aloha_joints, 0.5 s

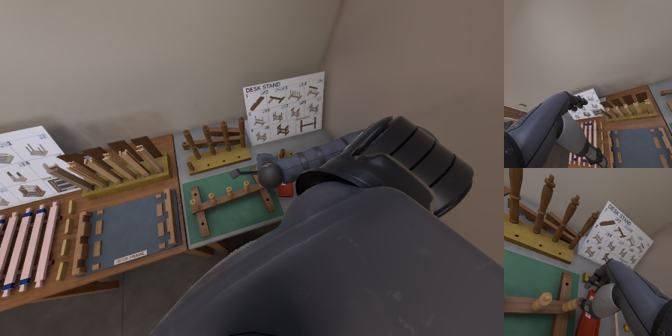R joints 6 58 -60 129 -6 -92 110, 328 -289 153, 3 -3 -100, 75 -66 4, 9, tips 14 30 124, 15 64 125, 7 44 67, -10 41 61, -22 40 55. L joints 100 47 -66 101 73 -97 49, 562 217 616, 0 0 -100, -100 0 0, 96, tips 15 12 123, 21 -106 124, 4 -106 125, -13 -107 122, -28 -104 102. Torso joints 911. Base. Head -41 62. Camera 99 -42 801, 36 -31 -88, -65 -76 0
[1.743, 0.821, -1.151, 1.766, 1.271, -1.689, 0.861, 1.00, 0.015, 0.012, 0.123, 0.021, -0.106, 0.124, 0.004, -0.106, 0.125, -0.013, -0.107, 0.122, -0.028, -0.104, 0.102, 0.105, 1.011, -1.051, 2.254, -0.105, -1.599, 1.913, 0.09, 0.014, 0.030, 0.124, 0.015, 0.064, 0.125, 0.007, 0.044, 0.067, -0.010, 0.041, 0.061, -0.022, 0.040, 0.055, 0.911, 0.000, 0.000, 0.000, -0.710, 1.074]

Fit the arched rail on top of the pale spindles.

[1.742, 0.822, -1.151, 1.768, 1.271, -1.688, 0.861, 1.00, 0.015, 0.012, 0.123, 0.021, -0.106, 0.124, 0.004, -0.106, 0.125, -0.013, -0.107, 0.122, -0.028, -0.104, 0.102, 0.368, 1.096, -0.998, 2.209, 0.155, -1.340, 1.528, 0.10, 0.014, 0.030, 0.124, 0.015, 0.064, 0.125, 0.006, 0.044, 0.073, -0.010, 0.041, 0.065, -0.021, 0.040, 0.059, 0.911, 0.000, 0.000, 0.000, -0.708, 1.073]
